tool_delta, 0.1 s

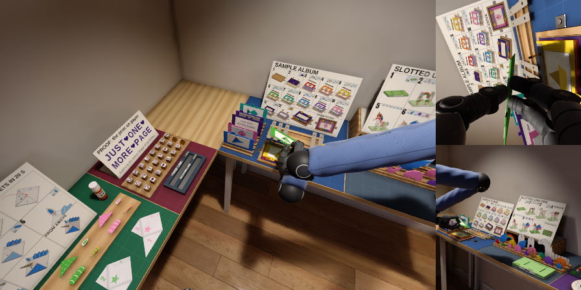R 304 665 567, 30 28 91, -40 91 -15, 0, tips 0 -10 176, 15 9 177, -15 9 177. Base. Camera 1588, 0 75 66, 100 0 0

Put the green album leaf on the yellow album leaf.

R505523504505505476501t500524487i500482492m500481491 B500500500
